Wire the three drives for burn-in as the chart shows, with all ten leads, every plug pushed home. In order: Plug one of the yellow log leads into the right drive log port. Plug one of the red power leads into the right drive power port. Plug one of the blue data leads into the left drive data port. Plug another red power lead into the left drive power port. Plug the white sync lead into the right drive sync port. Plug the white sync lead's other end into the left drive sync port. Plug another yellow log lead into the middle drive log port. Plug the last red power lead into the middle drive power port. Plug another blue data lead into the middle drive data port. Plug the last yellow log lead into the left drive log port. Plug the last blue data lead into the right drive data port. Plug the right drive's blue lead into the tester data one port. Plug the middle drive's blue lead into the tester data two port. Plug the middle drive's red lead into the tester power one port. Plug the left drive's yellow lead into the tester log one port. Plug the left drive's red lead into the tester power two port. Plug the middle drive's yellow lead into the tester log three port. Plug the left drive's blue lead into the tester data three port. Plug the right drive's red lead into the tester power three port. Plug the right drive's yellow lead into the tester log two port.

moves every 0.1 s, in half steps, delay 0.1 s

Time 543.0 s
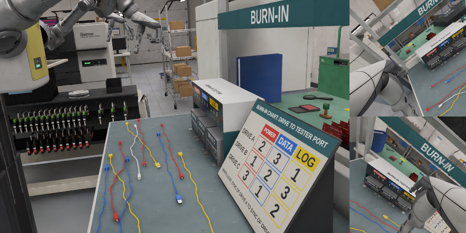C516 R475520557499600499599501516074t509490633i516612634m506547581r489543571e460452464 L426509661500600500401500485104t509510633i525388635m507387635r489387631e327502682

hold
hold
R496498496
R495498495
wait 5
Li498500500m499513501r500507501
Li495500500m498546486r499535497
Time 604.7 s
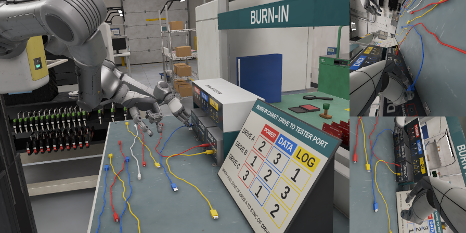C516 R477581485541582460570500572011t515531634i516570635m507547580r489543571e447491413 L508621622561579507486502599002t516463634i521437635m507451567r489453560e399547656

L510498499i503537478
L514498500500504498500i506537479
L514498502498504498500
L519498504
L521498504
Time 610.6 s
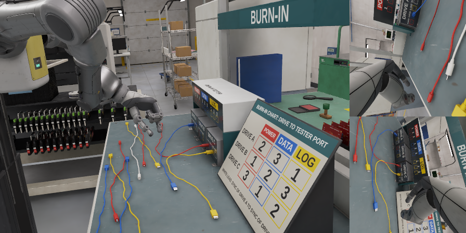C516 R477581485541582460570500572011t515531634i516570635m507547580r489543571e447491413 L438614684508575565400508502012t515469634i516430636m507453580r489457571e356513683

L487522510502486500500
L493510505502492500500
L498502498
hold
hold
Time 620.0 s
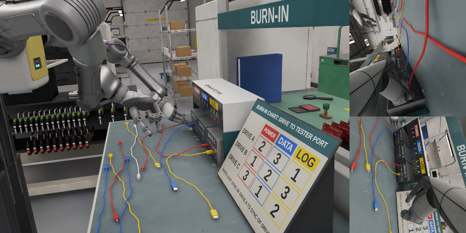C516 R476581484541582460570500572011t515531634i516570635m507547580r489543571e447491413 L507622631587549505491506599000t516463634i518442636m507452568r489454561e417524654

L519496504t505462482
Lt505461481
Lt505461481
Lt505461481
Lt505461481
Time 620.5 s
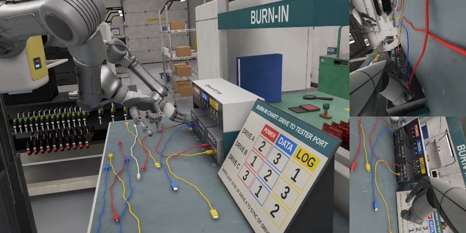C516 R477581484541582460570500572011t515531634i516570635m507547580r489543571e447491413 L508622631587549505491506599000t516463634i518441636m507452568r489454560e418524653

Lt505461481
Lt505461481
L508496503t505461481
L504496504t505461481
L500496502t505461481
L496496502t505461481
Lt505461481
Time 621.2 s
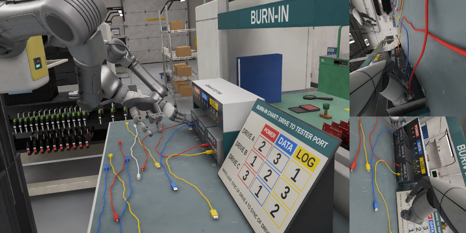C516 R477581484541582460570500572011t515531634i516570635m507547580r489543571e447491413 L508621631587548505491506599000t516463634i518441636m507452568r489454560e418524654

Lt505461481
L500496502t502479493i503520491
Lt500501500i500501500
Li498499500
hold
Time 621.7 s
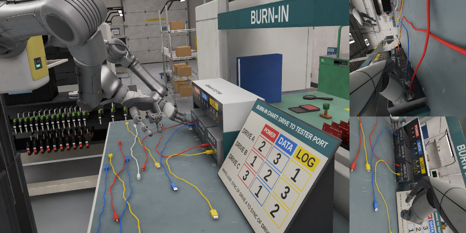C516 R477581485541582460570500572011t515531634i516570635m507547580r489543571e447491413 L508621631587548505491506599003t516464634i520439637m507452568r489454560e418524654

Lt500501500i498500499
Lt500501500i499500499
L498498498t499505500i499496499m500500501r500500501
Lt499506500i498492499m500500502r500502505
Lt499503500m500501508r500503508
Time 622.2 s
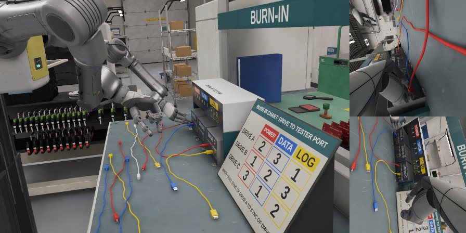C516 R477581485541582460570500572011t515531634i516570635m507547580r489543571e447491413 L508621631587548505491506599007t516467634i517437635m507452568r489454560e418524654

Lt500499500i499496500m500501505r500502508
L492490497m500503506r500501506
L483476494t500498500m499500506r500500504
L471460495
L457450493t500499500i500501500
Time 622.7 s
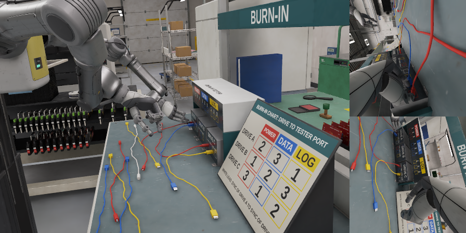C516 R477581485541582460570500572011t515531634i516570635m507547580r489543571e447491413 L506618631587548505491506599009t516468634i516431635m507454577r489457570e416522656

L451450494m500499502
L455456493m500500501
L469468494
L485486496
hold
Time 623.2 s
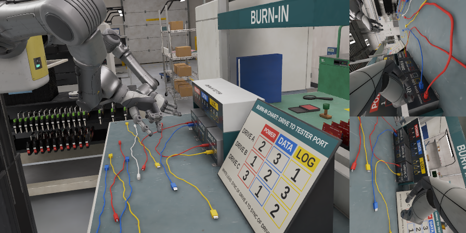C516 R476581485541582460570500572011t515531634i516570635m507547580r489543571e447491412 L496608629587548506491506599008t516467634i516432635m507453580r489456571e409511666

hold
hold
hold
L496496500
L496496500
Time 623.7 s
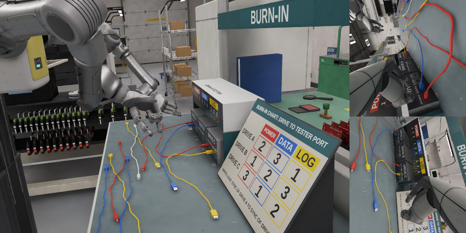C516 R477581485541582460570500572011t515531634i516570635m507547580r489543571e447491413 L496608629587548505491506599008t516467634i516432635m507453580r489456571e408510666

L496498500
hold
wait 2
R527502507500502500500 L484482500500494502500t500502500i500498500
R558504517500506498500 L468464504498490504500
R571504522500508498500 L453446508497486506500
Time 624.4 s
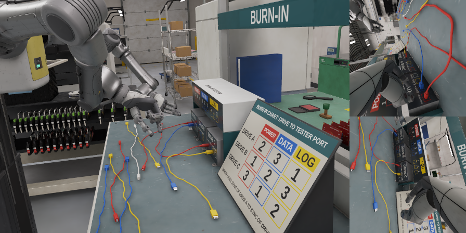C516 R479581485541582460570500571011t515531634i516570635m507547580r489543571e448491413 L495607630587549507489506599009t516467634i517431635m507453580r489456571e407509667

R563506525500510498500e531496545 L441434509495482507500
R527512525498516496500 L431424510495476509500e423446543
R485520528497524494500 L427424513493474511500
R453526530497530492500 L433434516491472513500
R439532531497532492500 L440450517491468513500
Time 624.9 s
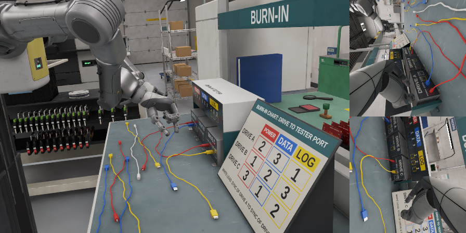C516 R489585491537581454579500561011t515531634i516570635m507547580r489543571e456494425 L479591633580556521470508595011t515469634i517430635m507453580r489456571e388496678

R423536531495534493500e528584583 L452468520491468513500
R415540530495532493500e518594584 L458480523493468513500
R422540523495526495500e506590570 L463488525493466513500
R435540516497520494500e496580555 L463490525493466513500
R443538511498518496500e491572547 L462490523493466513500
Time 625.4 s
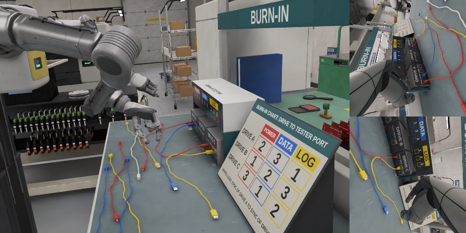C516 R471594499527577443593496538011t515531634i516570635m507547580r489543571e461515444 L466583640563568537443508581011t515469634i517430635m507453580r489456571e374490682

R445542512498516496500e504540570 L465488524493466513500
R456556517498514496500e510522587 L471490526494466515500
R470568522498514496500e504526584 L479490529493468513500
R478568521498514498500e491542561 L487494524495472513500
R484558516500510500500e486542538 L488494520497476510500
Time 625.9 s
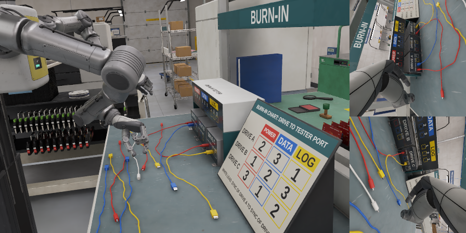C516 R459608503521575438597493524011t515531634i516570635m507547580r489543571e461528461 L457582648540578548420504560011t515469634i517430635m507453580r489456571e370484683

R487542510500506500500 L477492509497482508500
R488532503500504500500 L462492502499486506500
R492516503 L470494500500492502500
R496504500
hold
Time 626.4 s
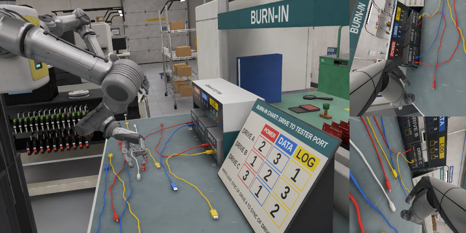C516 R456619506517575436598493518011t515531634i516570635m507547580r489543571e458536468 L451581651527582551412500547011t515469634i517430635m507453580r489456571e367481683

L502498498500500500500
hold
hold
R498498496 L498496496
R500498496 L498496496
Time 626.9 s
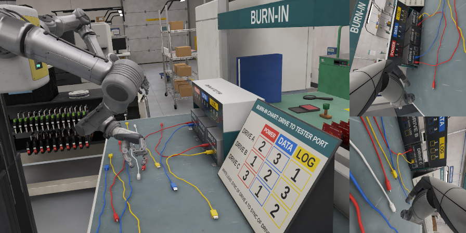C516 R456619506517575436598493518011t515531634i516570635m507547580r489543571e458536468 L451581652527582551412500547011t515469634i517430635m507453580r489456571e367481683

hold
L500498496
hold
hold
R498512498488500497500e506490548
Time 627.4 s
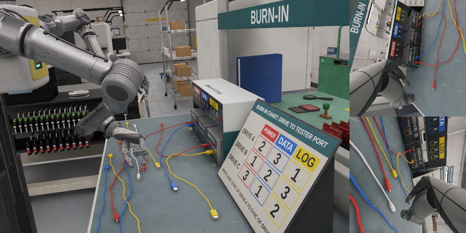C516 R456619506517575436598493518011t515531634i516570635m507547580r489543571e458536467 L451581651527581551412500547011t515469634i517430635m507453580r489456571e367481683

R498524500473500495500e505488592
R498528504465500494500e496494607
R499528506465502496500e485504598
R498530504469500496500e477514581
R498534500475500497500e475524559
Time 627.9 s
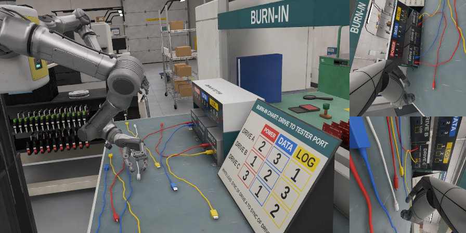C516 R456625506520556419598494519011t515531634i516570635m507547580r489543571e456536491 L451581652527582551412500547011t515469634i517430635m507453580r489456571e367481683

R498532498486500500500e480522535
R498524498
R498512500
hold
hold
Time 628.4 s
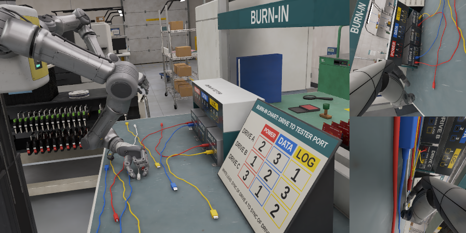C516 R456630506520548414598495520012t515531634i516570635m507547580r489543571e453540495 L451581651527581551412500547011t515469634i517430635m507453580r489456571e367481683

Rt501503500i500499500
Rt501506500i500496500
hold
Rt501507499i500495500
R500502498502500498500t501508499i500495500
Rt502508499i501495500
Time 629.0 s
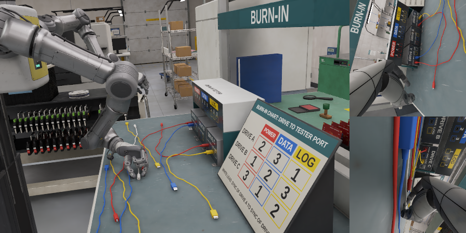C516 R456630506520548415598495520008t515532635i517566635m507547580r489543571e453540495 L451581651527581551412500547011t515469634i517430635m507453580r489456571e367481683

Ri501495500
Rt502510499i501495500
Rt502510499i501495500
Rt502511499i500495500
Rt502509498i500498499
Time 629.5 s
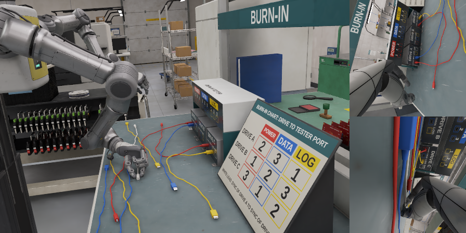C516 R456630506520548414598495520004t516533636i518559636m507547580r489543571e453540495 L451581651527581551412500547011t515469634i517430635m507453580r489456571e367481683

Rt502515496i501492497m500500499r500500499
Rt503521493i503486494m500500496r500500497
Rt503526491i503484492
Rt503526491i502486493m500500497r500500497
Rt503526491m500500497r500500497
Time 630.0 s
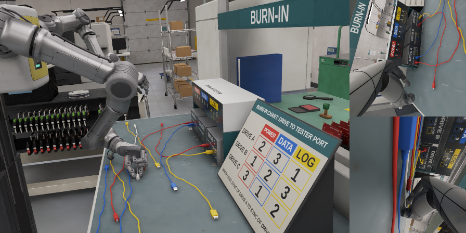C516 R456630506520548415598495520002t516534636i518556636m507547576r489544568e453540495 L451581651527581551412500547011t515469634i517430635m507453580r489456571e367481683

Rt503525492m500500497r500500497
Rt503524492m500500497r500500497
Rt503524492m500500497r500501497
Rt503527491i503482492m500500497r500501497
R500496496t503530489i504479490m500500497r500501497
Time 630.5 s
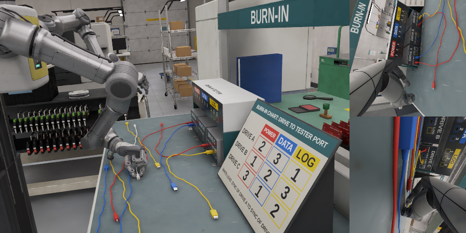C516 R456630506520548414598495520001t516535636i518557635m507547571r489544563e453540495 L451581651527581551412500547011t515469634i517430635m507453580r489456571e367481683

R500486498t503531489i504478490m500500497
R499470506496496498500t503529489i503477489m500501498r500501498e507474521
R496454515490492499500t502522492i502483493m500501498e508454551
R493432525486488500500t502519494i502485494r500502499e507432576
R492418531482486498500t501516495i501487495e502418586
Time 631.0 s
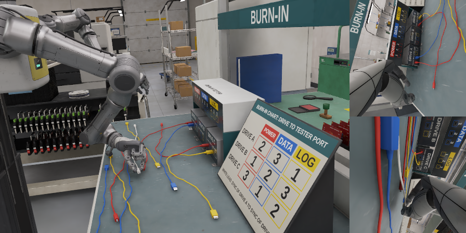C516 R456623508524544414597495524000t516537635i518558636m507548568r489546561e454535500 L451581651527581551412500547011t515469634i517430635m507453580r489456571e367481683

R502418530478480501500t502519494i502485494e499422575
R511432525476474505500t502521493i502482493e500434550
R524456515479470509500t503524492i504480491e502444532
R535478506483470510500t502521493i503482492
R540490501485468512500t502518494i503484494
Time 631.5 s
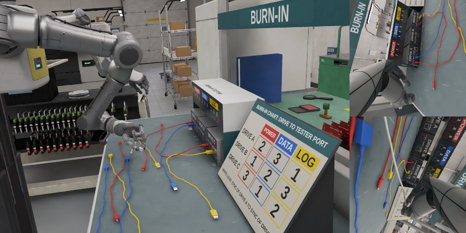C516 R460606515542530414589505546000t516537635i517559636m507548568r489547560e455516515 L451581651527581551412500547011t515469634i517430635m507453580r489456571e367481683

R540496499485468512500t502521493i504482493e509472495
R540498499487468512500t502523491i504480491e516480478
R540498497487468514500t502525491i503477489e526486451
R542498497487468514500t503527489i501474487e532494430
R542498495487468514500t503527490i505475488e531496422
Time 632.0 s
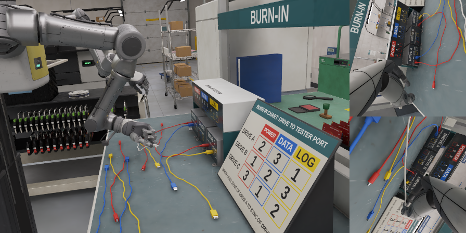C516 R472605516562525426571522567000t516537635i517559636m507548568r489547560e458510512 L451581651527582551412500547011t515469634i517430635m507453580r489456571e367481683

R542498495487468514500t503527490i505476489e527494422
R542498495487466514500t503527490e523490425
R542498495489466511500t503527490e522482427
R544496495489466511500t503527490e518478431
R546500495489466513500t503527490e516476428
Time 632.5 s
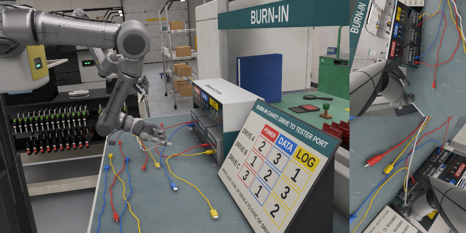C516 R484605517579525444545538581000t516537635i517559636m507548568r489547560e465507492 L451581651527582551412500547011t515469634i517430635m507453580r489456571e367481683

R548504496491466513500t503527490e512480428
R550514496500466514500t502527490e508490414
R552524496508466515500t502527490e503506403
R552534496514466514500t502527490e496522394
R552540498520468514500t502527490e487536393
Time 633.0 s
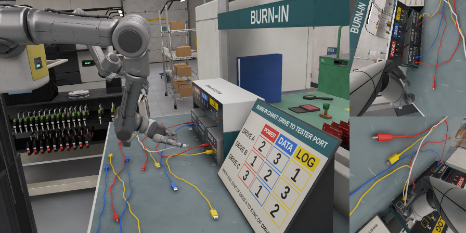C516 R498609518589534469515544589000t516537635i517559636m507548568r489547560e468504472 L451581651527582551412500547011t515469634i517430635m507453580r489456571e367481683

R550546496522470514500t502527490e477552394
R548544496526472513500t502527490e468566397
R544534495530476513500t502527490e461570406
R541522493531480510500t502527490e458568420
R537510490533484506500t502527490e468552449
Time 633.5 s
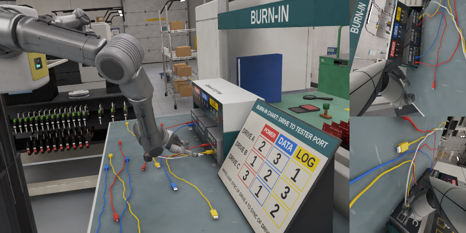C516 R511620520588547502487521597000t516537635i517559636m507548568r489547560e459521443 L451581651527582551412500547011t515469634i517430635m507453580r489456571e367481683

R531504488533488506500t502527490e481532476
R523500493529492507500t502527490e496512502
R520500496525494505500t502527490i505475489
R514498500519494504500t501527490i505475488
R508498501512496503500t501527490
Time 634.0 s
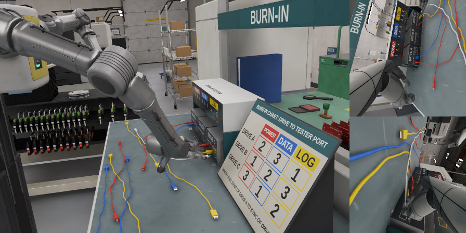C516 R517621519586548519480499598000t516537635i517559636m507548568r489547560e457525441 L451581651527581551412500547011t515469634i517430635m507453580r489456571e367481683

R504498500506498501500t501527490
Rt500520493i503482492
Rt499514496i502488496
Rt499514496i502487495
Rt499514496
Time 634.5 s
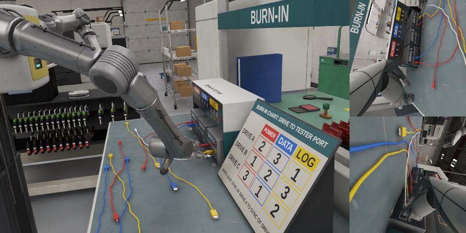C516 R518621520585548522478495597001t516537635i517559636m507548568r489547560e458525443 L451581651527581551412500547011t515469634i517430635m507453580r489456571e367481683

Rt499514496
Rt499514496
Rt499515496
Rt499515496
Rt499515496
Rt499515495
